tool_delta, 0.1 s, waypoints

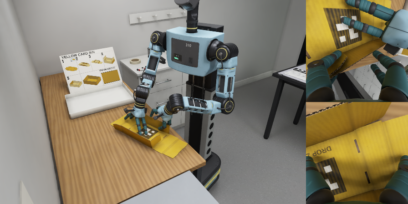R -137 751 1007, -26 95 -16, -53 0 85, 112, tips 19 -95 113, 19 94 113, -19 95 113, -19 -95 112. L 0 696 993, -41 78 47, -51 -62 59, 69, tips 19 43 131, 19 -43 131, -19 -43 131, -19 43 131. Base. Camera 753, -2 50 86, 100 4 0

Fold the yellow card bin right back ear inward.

R498500508500501501500t500501500i500501499m500495504r500505505 L501486489500500500499t500500500i500501500m500501500r500500500 B500500500
